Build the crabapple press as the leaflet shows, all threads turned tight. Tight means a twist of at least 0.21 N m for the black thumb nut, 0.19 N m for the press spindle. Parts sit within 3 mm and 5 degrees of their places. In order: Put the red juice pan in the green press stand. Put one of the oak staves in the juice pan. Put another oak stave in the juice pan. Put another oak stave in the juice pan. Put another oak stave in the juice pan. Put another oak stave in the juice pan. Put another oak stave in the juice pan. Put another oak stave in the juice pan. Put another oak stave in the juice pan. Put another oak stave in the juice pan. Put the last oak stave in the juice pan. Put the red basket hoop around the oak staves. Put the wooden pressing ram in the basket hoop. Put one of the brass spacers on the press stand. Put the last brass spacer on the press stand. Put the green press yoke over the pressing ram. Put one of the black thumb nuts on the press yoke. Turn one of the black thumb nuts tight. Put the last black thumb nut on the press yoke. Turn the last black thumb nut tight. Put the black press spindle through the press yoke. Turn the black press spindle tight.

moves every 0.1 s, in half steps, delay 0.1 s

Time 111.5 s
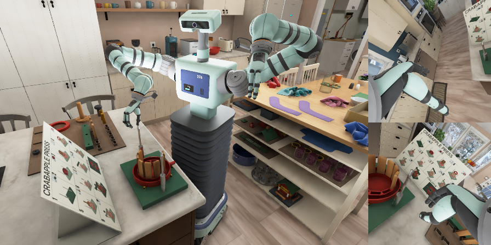C530 R444617452510599487428498430022t513522604i517557605m504557605e409549527 L556555403500600500525500597081t513510603i518411604m503410605e626530459

hold
hold
hold
hold
hold
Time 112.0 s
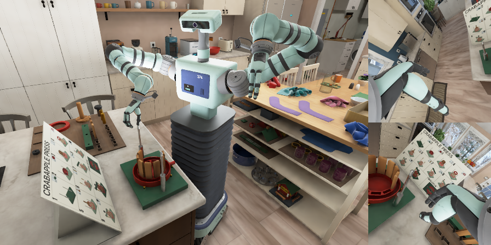C530 R444617453510599487428498430022t513522604i517557605m504557605e409549527 L556555403500600500525500597081t513510603i518411604m503410605e626530459

R485498509
R465498519498502498500
R442498529497504496500
R424498539497506496500
R411500545495506497500
